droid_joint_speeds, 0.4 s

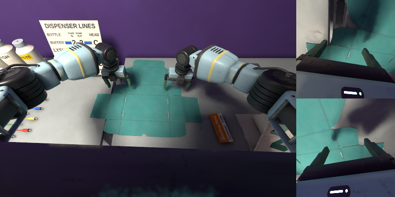R joints 93 17 -90 58 82 -75 41, 600 -132 49, 0 6 -100, -1 -100 -6, 110. L joints 91 23 -86 60 82 -76 36, 600 179 53, -1 -9 -100, -1 -100 9, 110. Torso joints 464. Base. Head 2 56. Camera 148 3 590, 56 2 -83, 4 -100 0

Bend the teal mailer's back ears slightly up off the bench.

[-0.14, -0.07, 0.02, -0.20, -0.04, 0.13, -0.12, 0.00, -0.12, -0.08, 0.01, -0.19, -0.03, 0.11, -0.13, 0.00, 0.000, 0.000, 0.000, 0.000, 0.00, 0.00]
